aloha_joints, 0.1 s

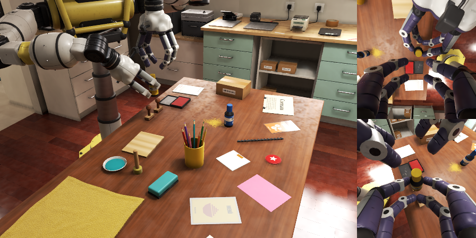R joints 83 27 -81 79 -64 67 -143, 774 13 149, -11 67 -73, 99 15 0, 35, tips 29 -29 235, 29 31 235, -29 11 229, -29 -12 229. L joints 100 18 -83 80 -83 101 -85, 752 82 263, 1 0 -100, -84 -53 -1, 53, tips 29 41 235, 29 -38 234, -29 -37 234, -29 38 234. Torso joints 546. Camera 1994 -514 739, -76 42 -50, 50 86 -3
[1.740, 0.310, -1.445, 1.389, -1.451, 1.770, -1.477, 0.26, 0.029, 0.041, 0.235, 0.029, -0.038, 0.234, -0.029, -0.037, 0.234, -0.029, 0.038, 0.234, 1.446, 0.475, -1.405, 1.383, -1.121, 1.165, -2.500, 0.17, 0.029, -0.029, 0.235, 0.029, 0.031, 0.235, -0.029, 0.011, 0.229, -0.029, -0.012, 0.229, 0.546]

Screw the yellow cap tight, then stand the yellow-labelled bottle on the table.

[1.797, 0.388, -1.485, 1.426, -1.389, 1.764, -1.511, 0.25, 0.029, 0.038, 0.234, 0.029, -0.038, 0.234, -0.029, -0.037, 0.234, -0.029, 0.037, 0.234, 1.446, 0.477, -1.407, 1.390, -1.125, 1.156, -2.489, 0.10, 0.029, -0.012, 0.229, 0.030, 0.009, 0.228, -0.029, 0.009, 0.228, -0.029, -0.010, 0.228, 0.547]
